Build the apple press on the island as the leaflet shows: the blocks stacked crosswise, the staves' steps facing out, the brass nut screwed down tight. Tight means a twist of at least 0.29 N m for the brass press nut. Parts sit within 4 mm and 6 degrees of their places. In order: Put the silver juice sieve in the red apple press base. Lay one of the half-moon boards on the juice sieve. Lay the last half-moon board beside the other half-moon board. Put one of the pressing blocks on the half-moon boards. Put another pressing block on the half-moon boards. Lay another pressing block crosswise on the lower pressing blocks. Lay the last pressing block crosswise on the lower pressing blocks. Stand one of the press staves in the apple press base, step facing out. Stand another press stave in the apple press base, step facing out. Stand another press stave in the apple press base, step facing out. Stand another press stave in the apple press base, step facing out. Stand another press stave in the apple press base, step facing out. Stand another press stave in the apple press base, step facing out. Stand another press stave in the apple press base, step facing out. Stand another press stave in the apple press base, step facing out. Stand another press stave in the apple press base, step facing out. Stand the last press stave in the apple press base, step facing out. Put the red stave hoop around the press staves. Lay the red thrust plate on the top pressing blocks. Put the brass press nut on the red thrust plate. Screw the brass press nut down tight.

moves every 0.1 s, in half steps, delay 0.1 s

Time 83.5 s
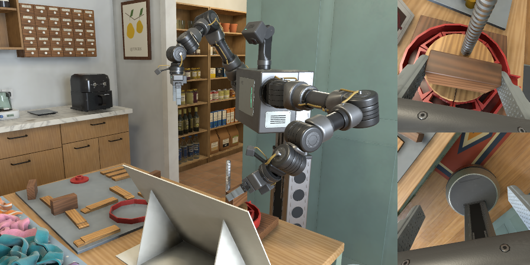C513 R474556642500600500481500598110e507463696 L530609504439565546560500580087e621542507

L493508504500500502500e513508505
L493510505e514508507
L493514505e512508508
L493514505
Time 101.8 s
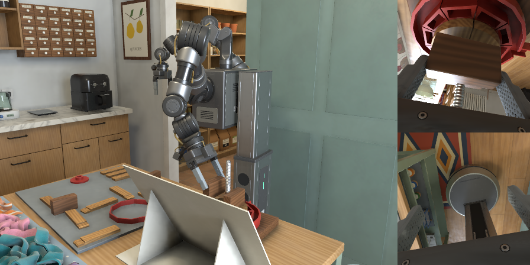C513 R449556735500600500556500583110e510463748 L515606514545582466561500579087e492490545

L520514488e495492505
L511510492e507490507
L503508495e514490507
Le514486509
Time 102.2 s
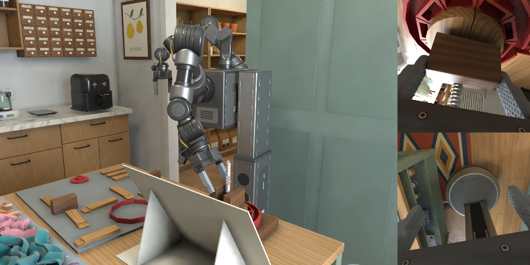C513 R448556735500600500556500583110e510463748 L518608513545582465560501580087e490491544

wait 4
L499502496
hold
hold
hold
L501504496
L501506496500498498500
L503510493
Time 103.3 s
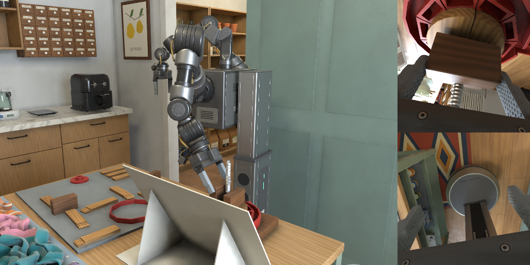C513 R448556735500600500556500583110e510463748 L518608513545582465560501580087e490491544

L503512493
L505514493
L503516493
L503516495
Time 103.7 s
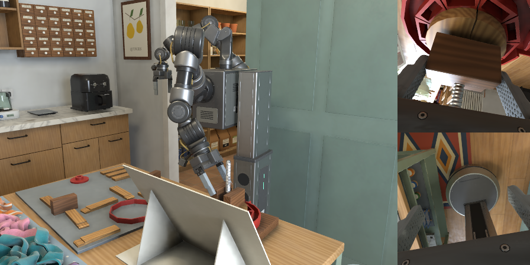C513 R448556735500600500556500583110e510463748 L519609512546582465560500580087e490493543

L499512496
L499508496500500498500
L499506496
hold
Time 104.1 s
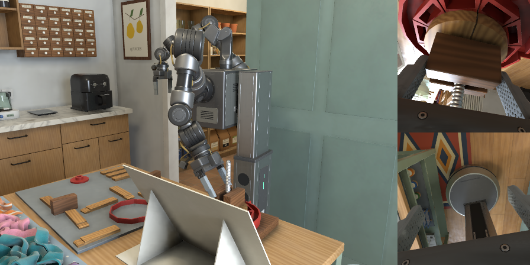C513 R448556735500600500556500583110e510463748 L519611511546582465560500580087e489495542

hold
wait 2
L500504498500500500513
hold
hold
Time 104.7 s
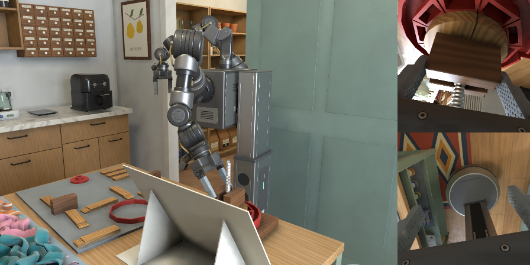C513 R448556735500600500556500583110e510463748 L519611511547581465560500580087e489495542

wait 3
L499502496
L498498498
L498492498
L496486501
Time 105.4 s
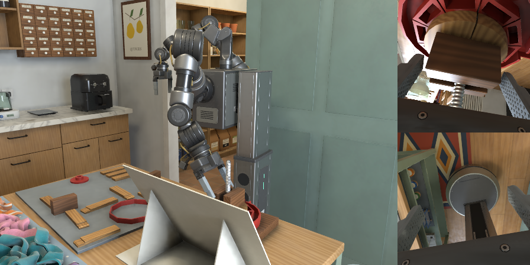C513 R448556735500600500556500583110e510463748 L519611512547581465560500580100e489494542

L492480502502500500500
L489476506502502500500
L486476511506504499500e494456530
L479478516510506498500e478454531
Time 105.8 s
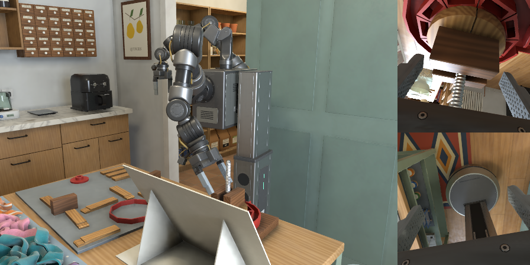C513 R448556735500600500556500583110e510463748 L518607512547582466560500580100e489491544

L470486524514510497500e475458529
L464492534520512496500e483464528
L455502542526516497500e489470525
L450508547530520498460
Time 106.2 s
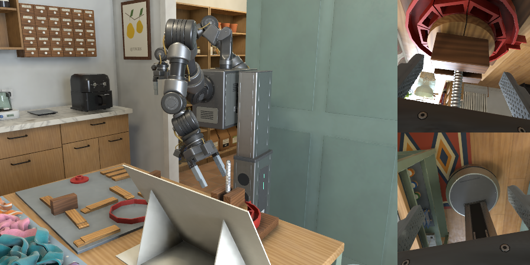C513 R448556735500600500556500583110e510463748 L513603518546584470565492576100e482486548

L447514551532522498460
L446516554532524498460
L444516554532524498460
L442514555535524499469
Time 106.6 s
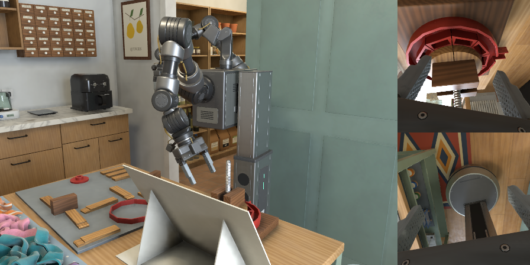C513 R449556735500600500556500583110e510463748 L503604528544588481574476562075e477485550

L444514554535524501500
L446514554533524502500
L444516554533526503500
L444516554533526503500
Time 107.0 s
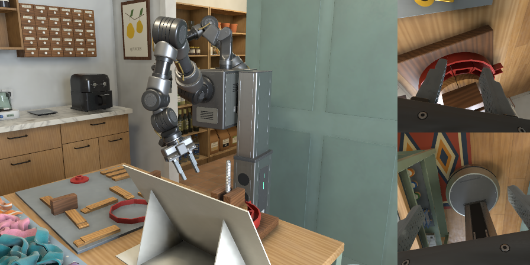C513 R448556735500600500556500583110e510463748 L492607539542591494583464542044e473485551

L444514554532524506500
L444514556532524506500
L442514557532524506500
L442514557532526508500
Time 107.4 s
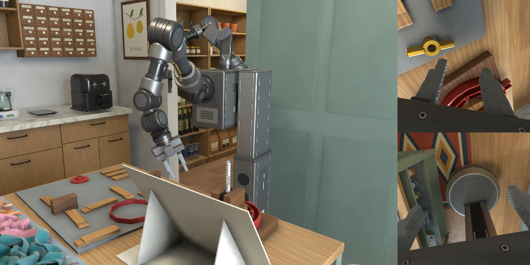C513 R448556735500600500556500583110e510463748 L481609550539592507590460519044e469486551

L442514555533526510500
L444514554533526510500
L444514554533524510500
L442512555531524512500
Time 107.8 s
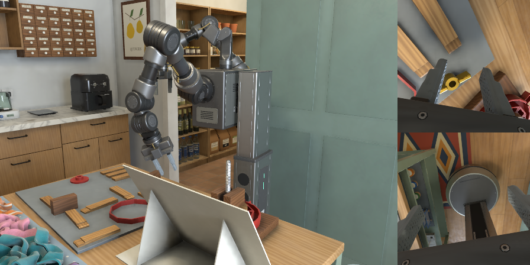C513 R448556735500600500556500583110e510463748 L469611563536591521593465491044e465491549

L442512555531524512500
L442512555531524514500
L442512555531524514500
L444512554529524514500
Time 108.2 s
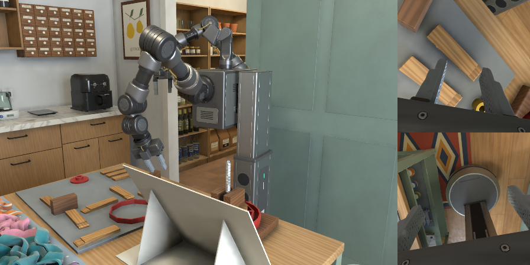C513 R448556735500600500556500583110e510463748 L459613573534588533593475472044e462495547

L449512549527522515500
L454510544523518514500
L460508535519514513500
L469508529516512509500
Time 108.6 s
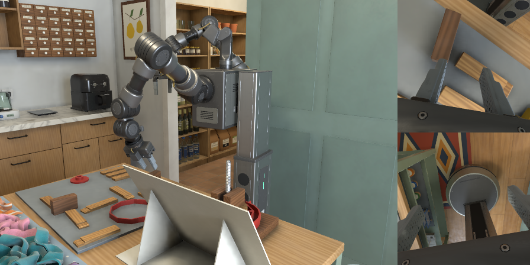C513 R448556735500600500556500583110e510463748 L449614583531584544589491455044e459501545

L479506518511508506500
L486506511507504505500
hold
hold
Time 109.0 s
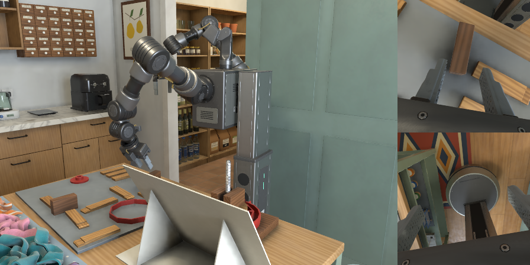C513 R448556735500600500556500583110e510463748 L444615588530582549586499449044e457504545

hold
L500508498
L500514500
L501522504
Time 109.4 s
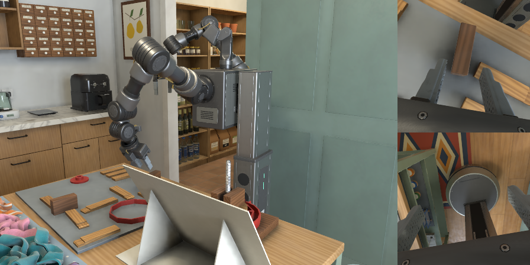C513 R449556735500600500556501583110e510463748 L444615589529582549586500449044e457504544

L503528505
L504536509
L504540511
L506542509
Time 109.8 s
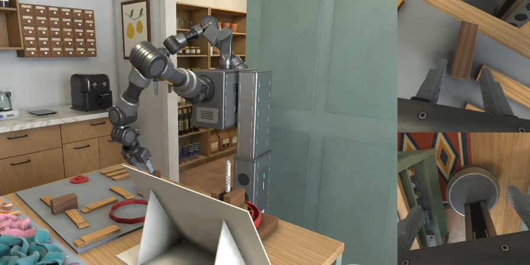C513 R448556735500600500556500583110e510463748 L445622591529582549586500449044e454509544

L505538507
L503530505
L503522504
L502516502
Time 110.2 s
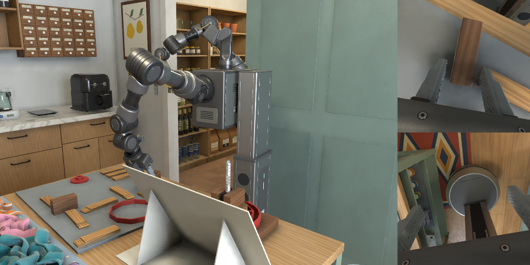C513 R448556735500600500556500583110e510463748 L446627592529582549586500449044e451514543

L500510500
hold
L498504498
L498504498500500500460
L500504498502500500460
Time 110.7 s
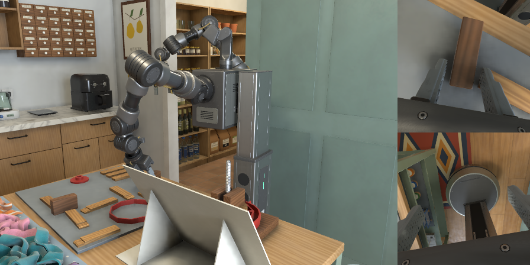C513 R448556735500600500556500583110e510463748 L447628593529582549586500449044e451515543

L500504498502500500460
L498504498500500500464
L498504498
hold
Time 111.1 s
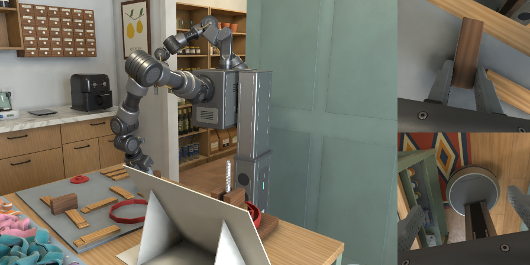C513 R448556735500600500556500583110e510463748 L447628593529582549586500449027e451515543

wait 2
L498500498
L499494496
L499486496e520478498
L503478493500502500500e526472497
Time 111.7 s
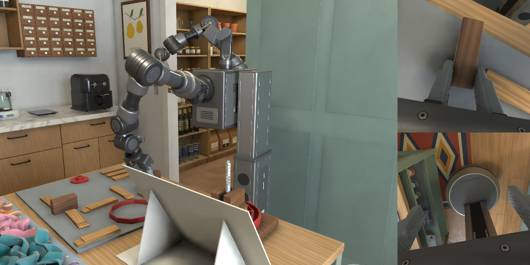C513 R448556735500600500556500583110e510463748 L447627593529582549586500449027e451514543

L507470486500506502500
L515466474501510504500
L527464462499514506500
L535464450498520509500
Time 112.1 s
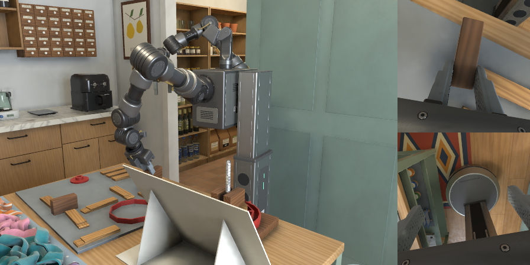C513 R448556735500600500556500583110e510463748 L449621590530583548584502445027e456509543

L546466434496526511500
L554468424496532513500
L561468416495536513500
L562466412495538513500
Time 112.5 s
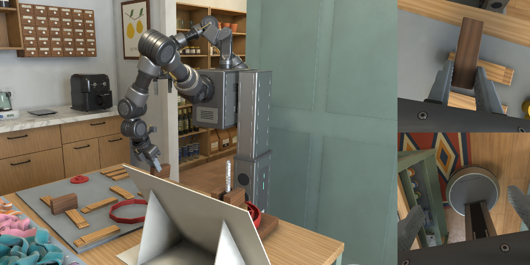C513 R448556735500600500556500583110e510463748 L458613577531586540572507431027e462497546

L563464410494538511500
L562460412494538509500
L562456412491540506500
L560452412493540505500
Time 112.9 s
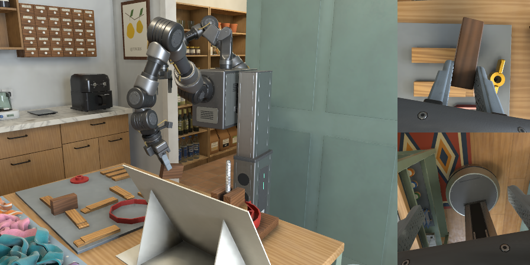C513 R448556735500600500556500583110e510463748 L471605560532591528550508414027e469486551

L556450415493540504500
L557446417492540502500
L557442419492542500500
L555438420494540499500e518440560
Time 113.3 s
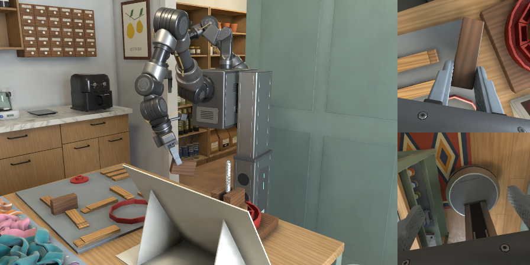C513 R448556735500600500556500583110e510463748 L483595544536593513525504403027e474477557

L552436422493540497500e474442573
L550432423493540495500e440450579
L547432427493540493500e435462574
L545432428494540491500e449472563
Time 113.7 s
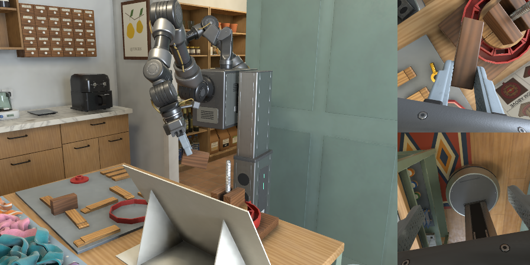C513 R449556735500600500556500583110e510463748 L494581529539592499498500400027e468469567

L545440430494540491500e457484548
L543450432494538489500e460494533
L540472437496538489500e464504515
L535494440495536487500e482510500
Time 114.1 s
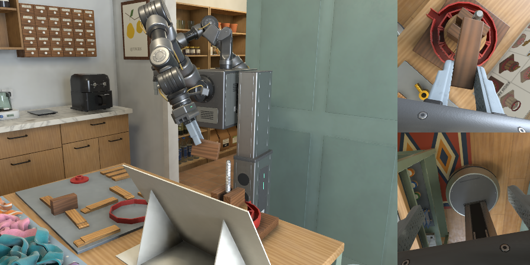C513 R449556735500600500556501583110e510463748 L502570516542589484471497404027e457468573

L530524445495532487500e496516482
L529548451495530487500e504522471
L529568462498526488500e504532460
L525578473498522490500
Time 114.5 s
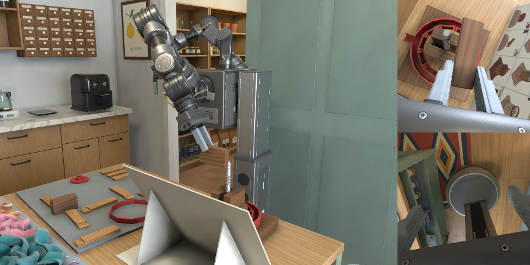C513 R448556735500600500556501583110e510463748 L509575506545585472450498413027e454475568

L521578484498516492500
L517572493498512492500e516526466
L514558499499508494500
L511542504
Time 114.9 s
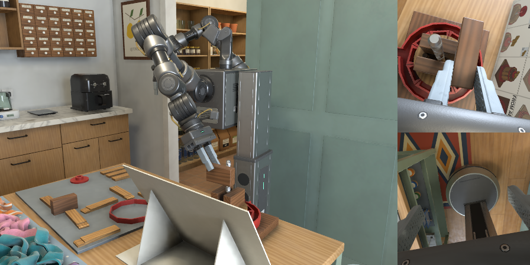C513 R448556735500600500556500583110e510463748 L513589504546582466441500419027e454484558

L509526504500502500500
L505516505
hold
L500504500500500498500
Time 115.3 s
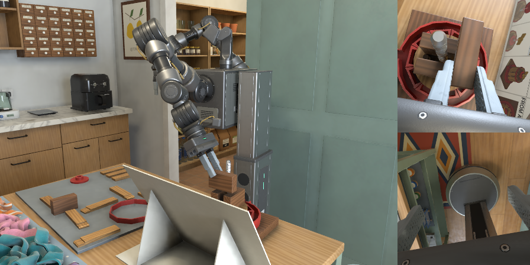C513 R449556735500600500556500583110e510463748 L514594505546582466440500420027e456488554

hold
hold
L500504498
L500506500
L502510502
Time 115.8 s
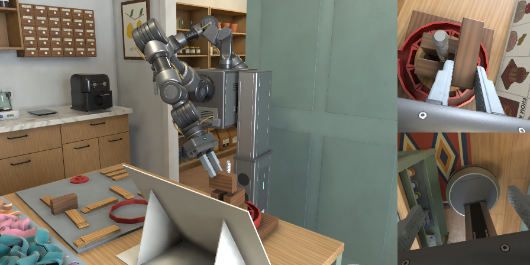C513 R448556735500600500556500583110e510463748 L515594505546582465440500420027e455488554

L503512504
L505514503498500498500
L505516503
L502516502
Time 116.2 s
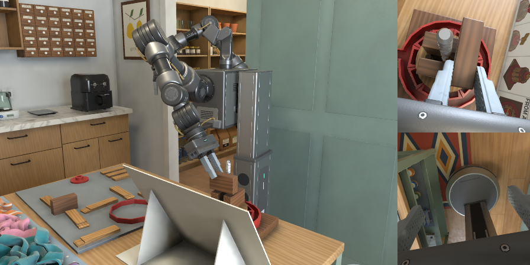C513 R448556735500600500556500583110e510463748 L515595506546581465440500420027e455489554

L500512500
L500508498
L500506498
hold
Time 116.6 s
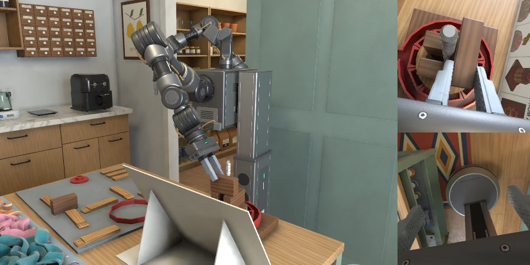C513 R448556735500600500556500583110e510463748 L516597507547581464440500420027e455491553

hold
L499506496502500500510
L499506496502500500507
hold
hold
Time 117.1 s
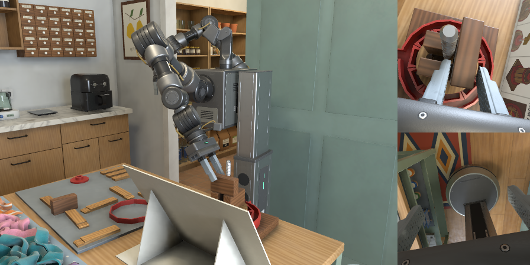C513 R448556735500600500556500583110e510463748 L516597507547581465440500420034e455491552

hold
L498504498
hold
hold
hold
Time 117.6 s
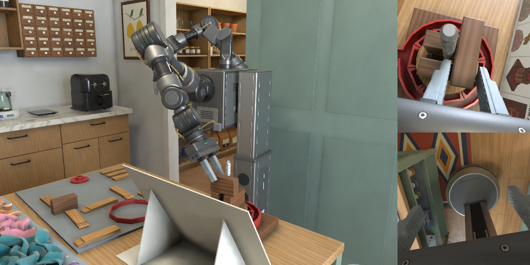C513 R448556735500600500556500583110e510463748 L516598507547581465440500420034e455491552

L497500496
L498496498
L496490499
L496486501
L494478501
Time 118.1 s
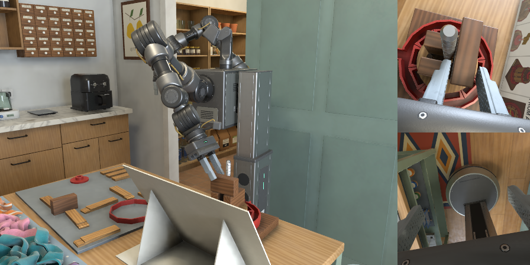C513 R448556735500600500556500583110e510463748 L515596507547581465440500420034e455490553

L492472502
L484466503498500502500
L477466507497498505500
L463470509496494511500
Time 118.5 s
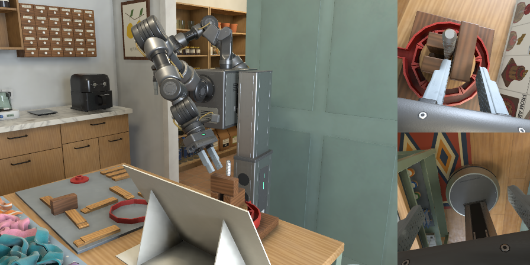C513 R448556735500600500556500583110e510463748 L513590508546581464440499420034e454485557

L451480512495490515500
L436494515494486520500
L424504517490482522510
L412516520489480527500
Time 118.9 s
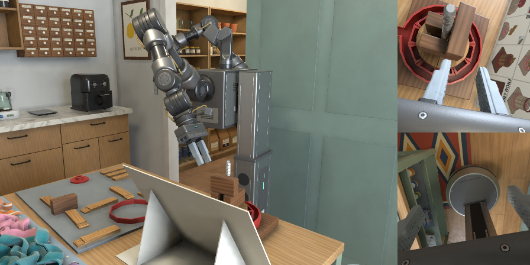C513 R449556735500600500556500583110e510463748 L503586511540585464447489416034e454478564

L404524521490478531500
L401530524490476533500
L398532522491476535500
L398532522492476532500
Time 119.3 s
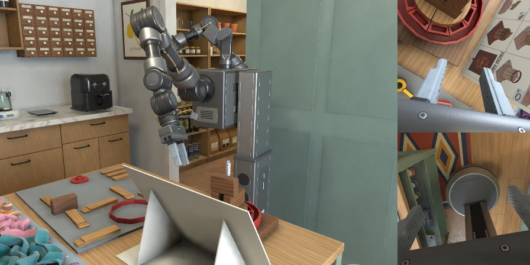C513 R448556735500600500556500583110e510463748 L485590516527589463465473410044e452476568

L398530522494476532500
L396530523495476534500
L397530525495476534500
L399530524497476533500
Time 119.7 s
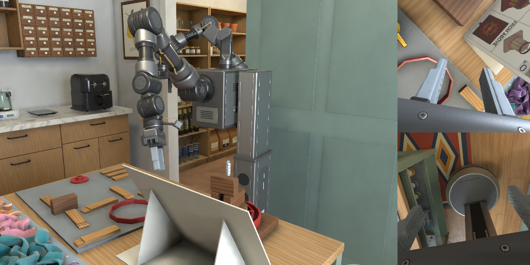C513 R448556735500600500556500583110e510463748 L465595521514591462487463408044e449476569

L399530524497476533500
L398530522498474533500
L396530523499474535500
L396528523501476535500
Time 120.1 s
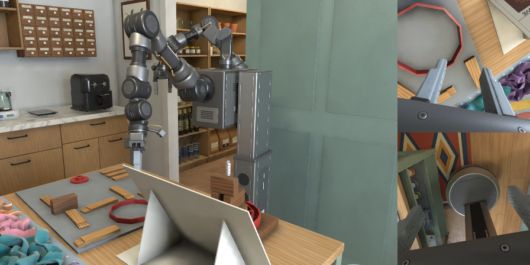C513 R449556735500600500556500583110e510463748 L445600526500592461512461409044e446478569

L397528525501476535500
L401528524502476532500e480508510
L399528524503476534500e478510511
L399528524505476534500
